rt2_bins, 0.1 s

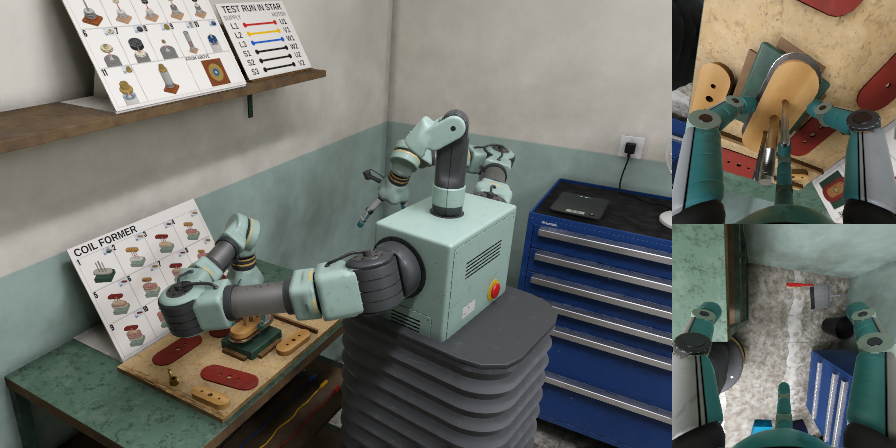R 430 -356 205, 39 -14 -91, -28 -96 2, 142, tips 0 -82 147, 71 41 147, -71 41 147. L 460 167 82, -1 -1 -100, 37 93 -2, 60, tips 0 36 146, 36 -21 147, -32 -18 146. Camera -520 998 878, 59 -71 -39, -76 -65 1

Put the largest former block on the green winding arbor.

0 128 128 128 128 128 128 0 128 128 128 128 128 128 128 128 128 128 128 128 128 128 128 142 128 129 128 129 127 128 127 128 128
